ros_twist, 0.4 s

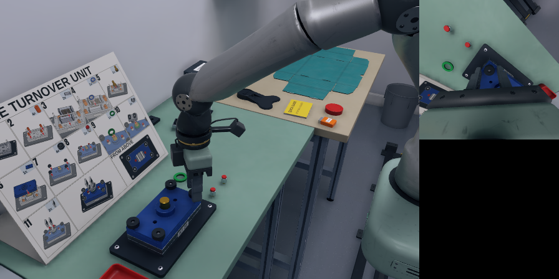R 480 267 933, 0 0 -100, -68 73 0, 35. Base. Camera 157 808 1467, 39 -74 -54, -88 -48 1

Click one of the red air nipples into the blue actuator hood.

twist: {linear: {x: -0.011, y: -0.131, z: -0.004}, angular: {x: 0.00, y: 0.00, z: 1.15}}
gripper: {position: 0.032}
cmd_vel: {linear: {x: 0.000, y: 0.000}, angular: {z: 0.000}}
